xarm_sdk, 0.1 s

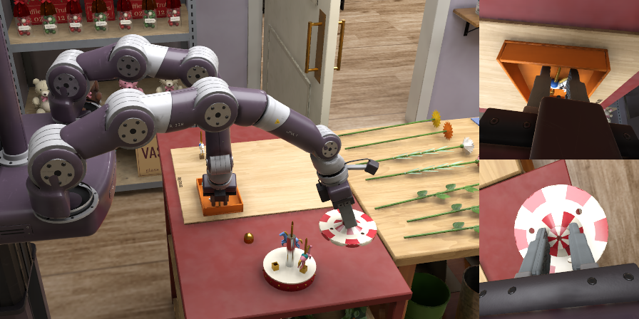R 689 -140 223, 35 -4 -93, -10 -100 1, 28. L 426 222 37, 4 44 -90, -100 9 0, 24. Base. Camera 253 -1186 1093, 14 83 -54, 99 -16 1
right.set_servo_cartesian([689.0, -140.3, 223.4, 179.6, -20.8, -5.4])
right.set_gripper_position(256)
left.set_servo_cartesian([425.9, 222.2, 36.9, -179.9, 26.1, -95.4])
left.set_gripper_position(221)
base.move(0.0, 0.0, 0.0)

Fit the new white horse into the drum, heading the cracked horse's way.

right.set_servo_cartesian([689.0, -140.2, 223.7, 179.7, -20.8, -5.4])
right.set_gripper_position(167)
left.set_servo_cartesian([425.9, 217.9, 78.6, -178.7, 25.7, -94.1])
left.set_gripper_position(456)
